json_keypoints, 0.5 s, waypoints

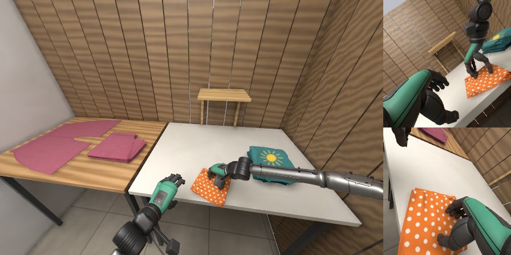R 529 -38 816, 0 0 -100, 76 65 0, 53, tips 15 18 124, 21 86 126, 4 86 125, -13 86 121, -28 90 109. L 415 116 886, 59 -16 -79, -76 21 -61, 62, tips 15 -8 125, 21 -85 125, 4 -85 125, -13 -86 122, -28 -88 109. Base. Camera 125 14 1369, 84 13 -52, 15 -99 -1
{"right": {"points": [528.4, -38.1, 936.1, 500.7, -61.7, 816.0, 556.6, -14.2, 816.1], "thumb": [15.2, 17.6, 124.1], "index": [20.8, 85.9, 125.7], "middle": [3.9, 85.9, 125.3], "ring": [-12.8, 86.4, 121.3], "little": [-28.0, 90.2, 108.9]}, "left": {"points": [343.9, 135.5, 980.7, 383.5, 124.8, 860.8, 446.0, 107.8, 910.8], "thumb": [15.0, -8.4, 124.7], "index": [20.9, -85.3, 125.3], "middle": [3.9, -85.0, 125.1], "ring": [-12.8, -85.7, 121.6], "little": [-27.8, -88.0, 109.2]}, "base": [0.0, 0.0, 0.000]}

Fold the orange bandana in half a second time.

{"right": {"points": [518.1, -33.1, 933.7, 492.0, -60.1, 814.0, 542.0, -6.0, 813.5], "thumb": [15.5, 17.3, 124.2], "index": [20.9, 86.0, 125.8], "middle": [4.2, 85.9, 125.6], "ring": [-12.8, 86.2, 121.3], "little": [-28.0, 90.1, 109.2]}, "left": {"points": [344.2, 135.5, 980.8, 383.9, 124.8, 860.9, 446.3, 107.9, 910.8], "thumb": [15.0, -8.5, 124.8], "index": [20.9, -85.5, 125.3], "middle": [4.0, -85.2, 125.1], "ring": [-12.8, -85.9, 121.6], "little": [-27.7, -88.0, 109.2]}, "base": [-0.1, -0.2, 0.000]}
